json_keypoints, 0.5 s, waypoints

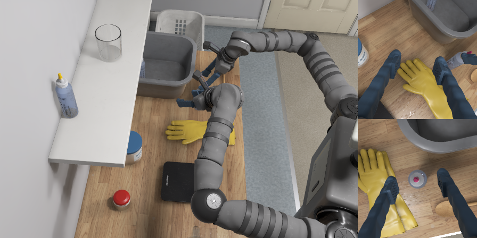R 592 -316 178, 43 9 -90, 21 -98 0, 66. L 599 -120 274, 61 -36 -71, -51 -86 0, 55. Camera 368 724 1317, 18 -57 -80, -93 -36 5
{"right": {"points": [540.4, -326.0, 286.0, 583.0, -273.5, 178.0, 600.8, -357.6, 178.3]}, "left": {"points": [526.7, -76.3, 358.7, 580.2, -151.9, 273.6, 618.5, -87.2, 273.4]}}

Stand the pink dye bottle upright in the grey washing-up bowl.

{"right": {"points": [476.5, -349.1, 225.8, 531.6, -287.6, 128.6, 556.7, -369.9, 128.9]}, "left": {"points": [535.8, 32.4, 493.5, 617.0, -30.4, 420.9, 638.0, 41.8, 420.9]}}
